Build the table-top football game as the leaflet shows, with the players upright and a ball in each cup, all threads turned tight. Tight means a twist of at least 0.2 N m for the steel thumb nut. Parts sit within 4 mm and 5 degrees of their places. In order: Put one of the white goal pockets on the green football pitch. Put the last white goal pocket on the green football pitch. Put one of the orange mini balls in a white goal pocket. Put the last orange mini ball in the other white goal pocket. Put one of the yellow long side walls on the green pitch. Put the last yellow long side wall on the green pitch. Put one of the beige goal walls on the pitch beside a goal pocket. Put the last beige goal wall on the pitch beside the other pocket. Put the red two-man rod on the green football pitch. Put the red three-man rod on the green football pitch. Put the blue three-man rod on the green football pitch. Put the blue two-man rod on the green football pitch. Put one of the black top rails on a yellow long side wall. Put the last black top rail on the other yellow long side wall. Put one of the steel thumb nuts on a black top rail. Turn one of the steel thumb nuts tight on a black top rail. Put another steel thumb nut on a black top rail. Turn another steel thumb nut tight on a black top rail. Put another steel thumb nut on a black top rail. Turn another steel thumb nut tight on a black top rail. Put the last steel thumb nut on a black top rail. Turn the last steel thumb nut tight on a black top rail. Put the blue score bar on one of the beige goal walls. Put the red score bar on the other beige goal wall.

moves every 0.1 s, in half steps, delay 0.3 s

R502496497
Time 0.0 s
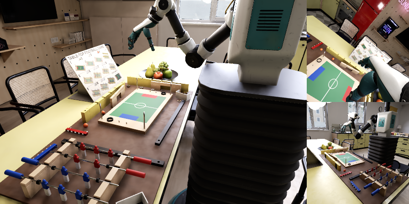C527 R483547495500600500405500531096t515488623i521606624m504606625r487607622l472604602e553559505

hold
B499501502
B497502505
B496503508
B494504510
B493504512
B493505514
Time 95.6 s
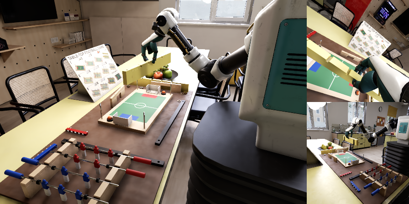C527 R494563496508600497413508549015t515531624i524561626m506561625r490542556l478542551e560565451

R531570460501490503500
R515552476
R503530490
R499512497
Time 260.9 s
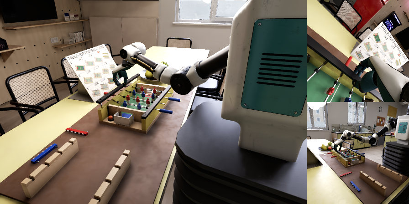C527 R454599505504599513407499536014t515531624i524561625m507561626r490543556l478542551e529567436

R502500497502500501500
R502504497
R502506497
R501504498
R502506497
R500504496
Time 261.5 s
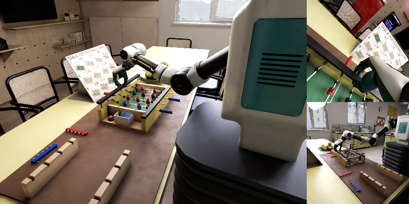C527 R454599506504599514407499536014t515531624i524561625m507561626r490543556l478542551e530567436

R500502496
hold
hold
R501494498
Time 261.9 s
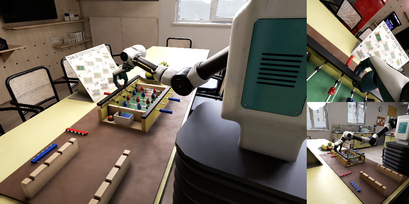C527 R454601505504599514407499536014t515531624i524561625m507561626r490543556l478542551e530568436

hold
R501502498
R502514497
R502522497
R502518497
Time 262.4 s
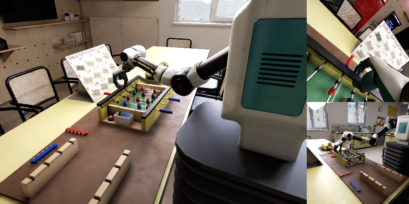C527 R454602505504599514407499536014t515531624i524561625m507561626r490543556l478542551e530568436

R501510498
hold
hold
Rt501514496i499493498m499492497
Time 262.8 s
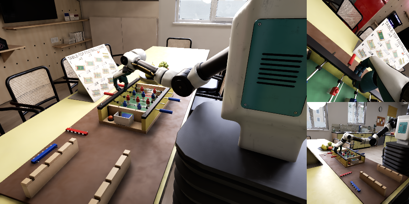C527 R454606505504599514407499536014t515531624i524561625m507561626r490543556l478542551e530568435

Rt500505499i500498499m500497499
Rt500499500i500501500m500501500
Rt500497500i500503500m500503500
Rt500495500i500505500m500505500
Rt500492500i500509500m500510500r500498503l500499501
Rt500495500i500507500m500507499r500497504l501498505
Rt500498500i500503500m499504499r500498507l500499504
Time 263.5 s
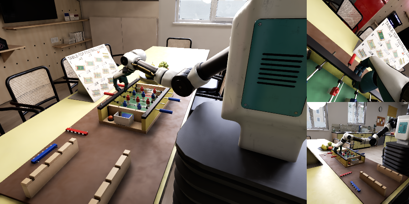C527 R454607506504599514407499536018t515529625i524563625m507563626r490543556l478542551e530568435

Rl500499503
Rr500499503l500500502
Rr500500502
R500484496r500500502l501500502
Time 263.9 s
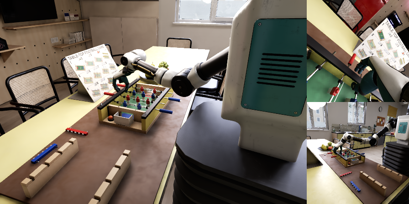C527 R454607506504599514407499536033t515523625i524571625m507571625r490541559l478540554e530568435

R500472496m500499500r500500502
R501464498l500500502
R503466499r500500501
R501478498l500500501
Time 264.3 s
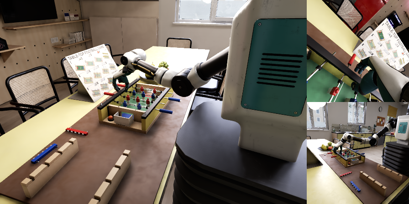C527 R454605505504599514407499536032t515523625i524570625m506571625r490540565l479540557e530568435

hold
R502496497
hold
hold
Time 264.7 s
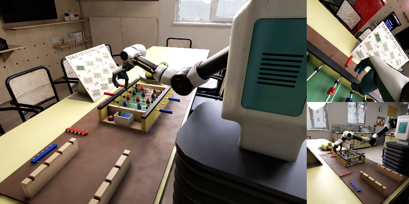C527 R454601506504599514407499536032t515523625i524570625m506570625r490540566l478540559e530567436

R522496505499508502500
R546494516499518502500
R576494528498528503500
R593494535498534503500m500501500
R605494538498538503500
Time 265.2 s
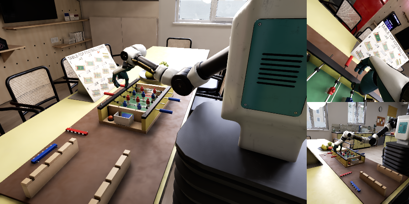C527 R455600506504599514407498538032t515523625i524570625m506570625r490540566l478539559e531568436

R607492539496540503500
R606492540495540504500
R607494541497540505500i500501500
R607494539498540503500
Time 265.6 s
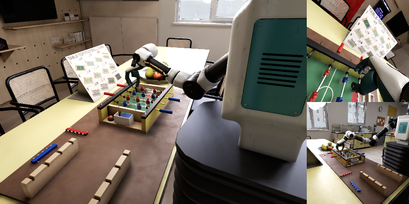C527 R473600513504599512418497558032t515523625i524570625m506571625r490540566l478539559e545574440

R607494539498540503500
R606492540496540503500
R606494540496540503500
R604492539496540503500
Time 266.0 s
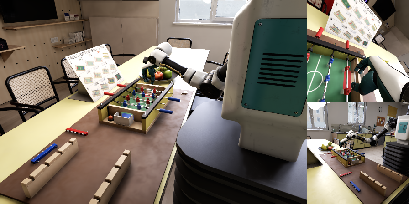C527 R492600520504600508435496576032t515523625i524570625m506571625r490540566l478539559e564575445

R605494538498538503500
R607492539498538503500
R607496539498540503500
R605510538495540504500
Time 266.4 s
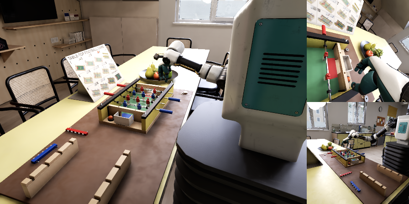C527 R516599530503600504463497593033t515523625i524571625m506571625r490540566l478539559e582569451

R597530535495536504500
R576556528498528503500
R554576518499522502500
R528578507500512500500
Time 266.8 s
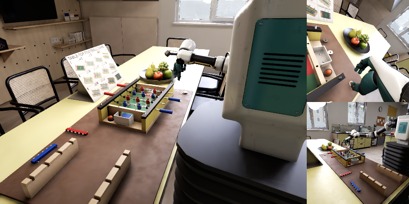C527 R538600538501600502489498599033t515523625i524571625m506571625r490540566l478539559e599557456

R511560501
R501530498
R499508497
hold
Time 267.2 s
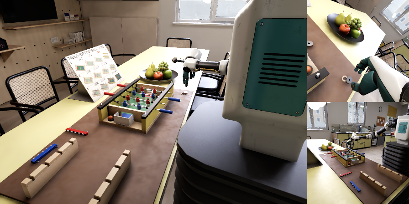C527 R550614543499600500505500600033t515523625i524571625m506571625r490540566l478539559e600560454

hold
hold
R500512496
R500530496
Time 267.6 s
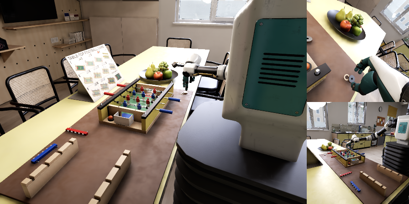C527 R550618543500600500505500600033t515523625i524571625m506571625r490540566l478539559e598563453

R500540496498502499500
R497536498
R497520496
R499506497
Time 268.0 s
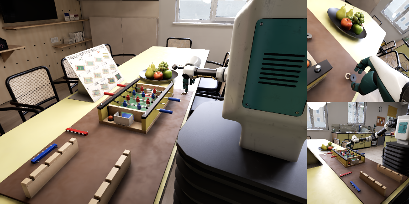C527 R550622543500600500505500600033t515523625i524571625m506571625r490540566l478539559e596565452

hold
Rt500506500i500495500m500495500
hold
Rt500506500i500495500m500495500
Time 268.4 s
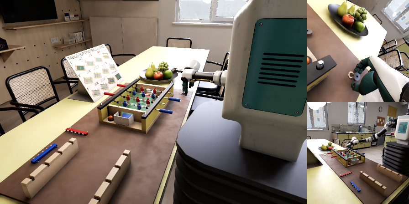C527 R550627543500600500506500600033t515523625i524571625m506571625r490540566l478539559e593568450

Rt500505500i499495500m500495500
Rt500505500i500495500m500495500
Rt500500499i500499500m500498500
Rt501511496i499495498m500496498r500500499
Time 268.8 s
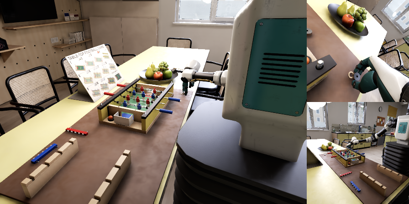C527 R550627543500600500506500600022t515528625i524566625m506566625r490540566l478539559e593568450

Rt502522492i498490497m500492496r500500497l501500498
R501494498t503530488i498486495m499488494
R501482498t503528489r500500497l501500497
R499470497t503526490r500500497
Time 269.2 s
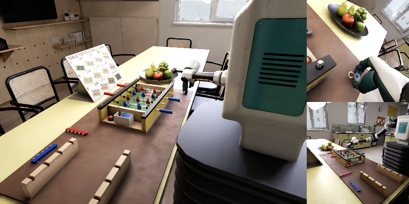C527 R550627543500600500506500600019t515529624i524564626m506564625r490540566l478539559e593568450

R499464497i497486495r500500497l500500498
R501466498r500500497l500500498
R501478498
Rm501488495r500501497l500501498
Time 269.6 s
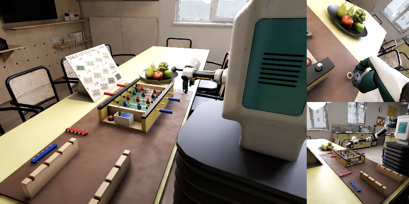C527 R550624543500600500506500600015t515533624i525563625m505563625r490540562l479540556e594567451

hold
hold
Rt502525490r500501498l500501498
R499492497502498501500
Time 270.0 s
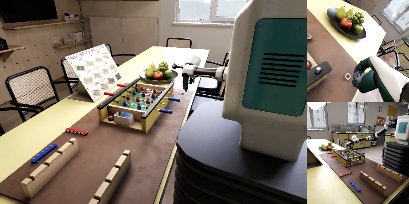C527 R550620543500600500506500600015t515533624i524563625m506563625r490540558l479540553e596565452

R497474496502492501500
R492456493500484500500r499502499
R483448489500466500500
R476450485502450501500
R473456483501440503500
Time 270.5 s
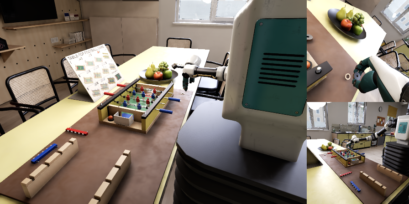C527 R550620543500600500505500600015t516532624i524563625m506563625r490541556l478541551e598564452

R470462484501436503500
R470468484501436503500
R470468484502438501500
R472468484502442501500
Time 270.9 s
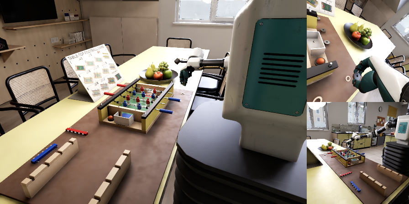C527 R546611541500600501478499598015t516532624i524563625m506563625r490543556l478542551e607551456

R472468484499442502500
R475470484499446502500
R476472485499448502500
R476472485502448501500
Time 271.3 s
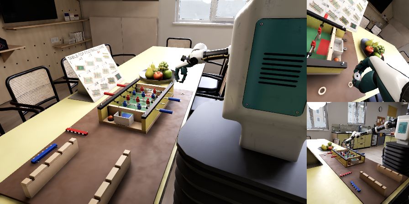C527 R539604538498600501435498576015t516532624i524563625m506563625r490543556l478542551e610538461

R473472483502442501500
R471472482502440501500
R471470482501438503500
R471476482501438503500
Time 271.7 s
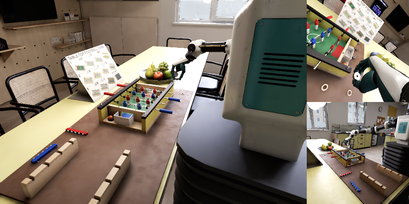C527 R535600536497600500414498551015t516532624i524563625m506563625r490543556l478542551e606538463

R473488483500440500500
R481512485500460500500
R491530491
R501526494
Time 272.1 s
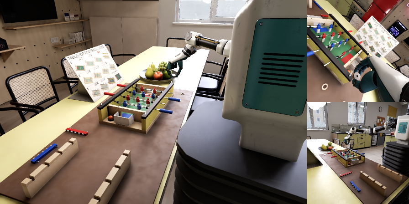C527 R528594533496600500400496506015t516532624i524563625m506563625r490543556l478542551e594545464

R502506497
hold
hold
Rt501525490i497486495
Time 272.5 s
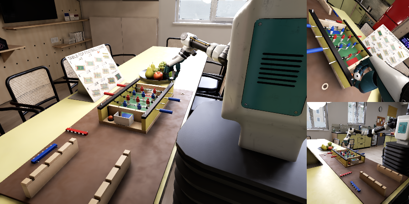C527 R525599531496600498401495488015t516532624i524563625m506563625r490543556l478542551e583549464

R502498497500498500500
R505504496499498502500
R505508496498500503500
R503510495
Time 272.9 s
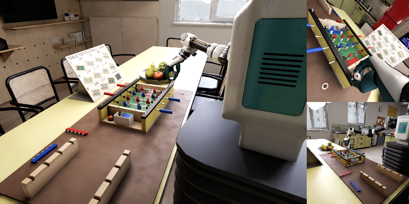C527 R525599531496600499401496489015t515532624i524563625m506563625r490543556l478542551e583549464

R500506496
hold
hold
hold
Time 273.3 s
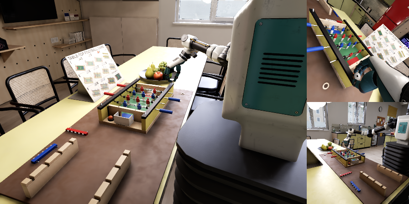C527 R526601531494600497401494488015t515532624i524563625m506563625r490543556l478542551e583550464

R502500497
R502504497502504501500
R502502497502524501500
R504498497502548501500
R502496497500562500500
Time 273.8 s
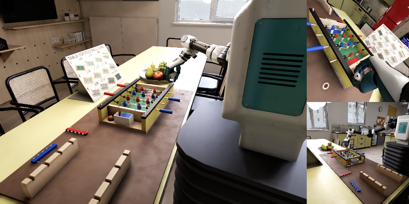C527 R526602531494600497401494488015t515532624i524563625m506563625r490543556l478542551e582550464

R502496497500564500500
R500496496500564500500
R500496496502562501500
R500496496502562501500
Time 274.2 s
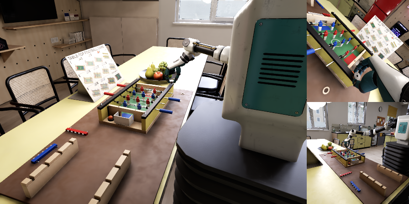C527 R526603531494600499401494510015t515533624i524563625m506564625r490543556l478542551e595550462

R498496495502562501500
R497496496500566500500t501521492
R497496496500576500500t501517494i497488496m500490495
R497496496500586500500t502519494m500489495
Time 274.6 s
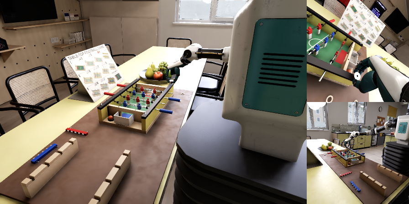C527 R526603531494600502414494551015t515533624i524563625m506564625r490543556l478542551e606546460

R497496496502596501500
R497496498502600501500t502522492i498486495m500488494
R498496499501600498500t503525491i497485495m499487494
R497496498501602498500
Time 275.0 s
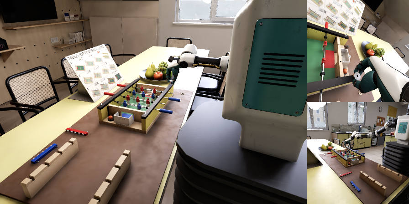C527 R525603530496600504455494589016t514532624i524564625m506564625r490543556l478542551e601559454

R498496499501602498500
R498496499501600498500
R498496499499592497500
R498496499501588498500t502522492i498487495m501488495
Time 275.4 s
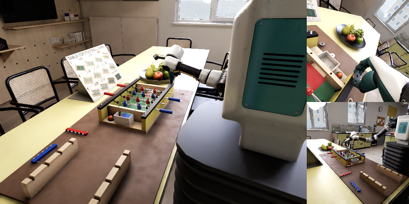C527 R525603530499600506515494599016t514532624i524563625m506563625r490543556l478542551e576574447

R500496500501578498500t503524490i498485494m501487494
R500496500500570500500
R501496498500550500500t501513496i498492498m500493497
R501496498500526500500t501500500i499500500m499499500
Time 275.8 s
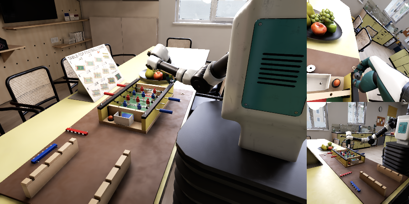C527 R525603531504600505579494561016t514533624i524563625m505564625r490543556l478542551e549569447

Rt500497500i499502500m499501500
Rt500496500i499504500m499503500
Rt501493500i499505499m500505499r500499502l500499501
Ri500505500m501506500r501497503l501497503
